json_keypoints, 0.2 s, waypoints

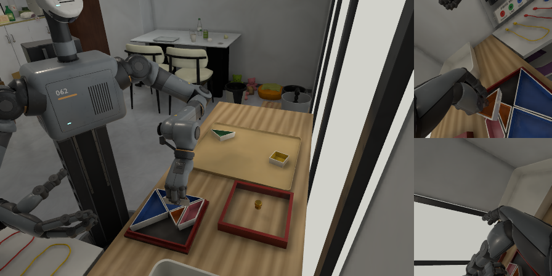R 551 -195 373, 4 98 17, 92 3 -39, 96, tips 17 -13 122, 29 106 123, 6 107 125, -18 107 121. L 491 86 128, -1 -1 -100, -57 82 0, 0, tips 16 -40 123, 24 -53 124, 6 -53 123, -14 -42 57. Base. Camera 1044 -256 766, -64 56 -54, 67 74 -2
{"right": {"points": [546.0, -312.7, 352.1, 497.8, -196.2, 395.3, 604.8, -193.2, 350.6], "thumb": [16.8, -12.7, 121.9], "index": [29.1, 106.0, 123.5], "middle": [5.6, 107.0, 124.6], "ring": [-18.0, 106.8, 121.1]}, "left": {"points": [492.4, 86.7, 248.4, 485.5, 94.1, 128.4, 496.8, 77.6, 128.4], "thumb": [16.4, -40.2, 122.6], "index": [24.1, -53.4, 124.3], "middle": [5.6, -52.8, 123.4], "ring": [-13.5, -42.5, 57.1]}, "base": [0.0, 0.0, 0.000]}

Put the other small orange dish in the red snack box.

{"right": {"points": [546.0, -313.0, 352.0, 497.9, -196.4, 395.1, 604.9, -193.4, 350.5]}, "left": {"points": [480.8, 36.2, 241.9, 474.1, 44.0, 121.9, 484.7, 27.1, 121.9], "thumb": [22.7, -75.1, 102.5], "index": [22.1, -33.8, 114.4], "middle": [5.6, -36.5, 113.5], "ring": [-13.3, -42.1, 57.3]}}
